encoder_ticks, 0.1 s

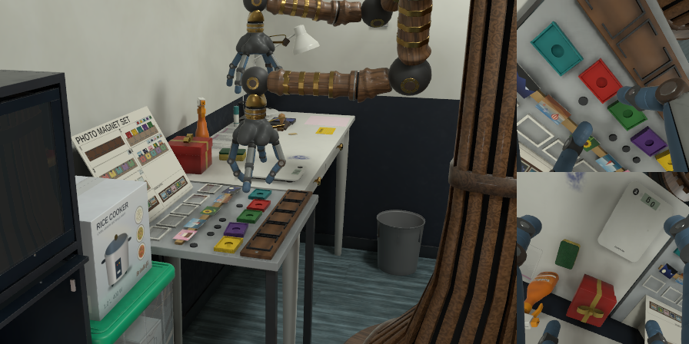R joints 34 52 -73 83 50 -99 -51, 745 -177 302, 0 0 -100, 0 100 0, 195, tips 0 -110 179, 109 0 179, 0 109 179, -109 0 179. L joints -89 27 107 99 -26 -91 2, 523 176 96, 0 0 -100, -93 -38 0, 53, tips 0 38 178, 145 0 159, 0 -34 177, -145 0 159. Torso joints 597. Base. Camera -343 1548 631, 50 -81 -30, -85 -53 0
2439,2644,1217,2989,2617,926,1472,195,0,-110,179,109,0,179,0,109,179,-109,0,179,1040,2358,3262,3179,1752,1017,2067,53,0,38,178,145,0,159,0,-34,177,-145,0,159,597,0,0,2048

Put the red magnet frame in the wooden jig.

2439,2644,1217,2989,2617,926,1472,195,0,-110,179,109,0,179,0,109,179,-109,0,179,1023,2343,3265,3146,1765,1044,2044,60,0,40,178,147,0,157,0,-40,179,-147,0,157,597,0,0,2048
